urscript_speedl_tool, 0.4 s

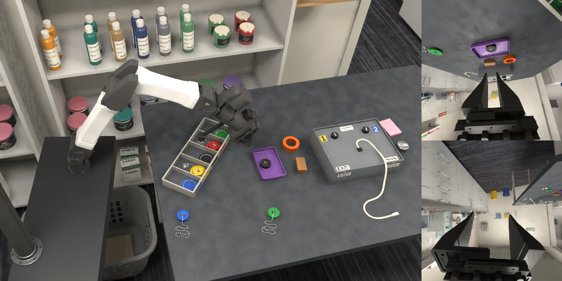R -156 1067 262, 85 52 9, -2 -14 99, 75. L 150 1122 961, 70 72 7, -9 0 100, 19. Camera 1254, 2 76 65, 100 -3 0

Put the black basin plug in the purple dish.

speedl(in_tool([0.000, 0.000, 0.000, 0.00, 0.00, 0.00]), a=5) # right
rq_move(0) # right
speedl(in_tool([-0.019, 0.000, -0.095, 0.00, -0.03, 0.00]), a=5) # left
rq_move(189) # left
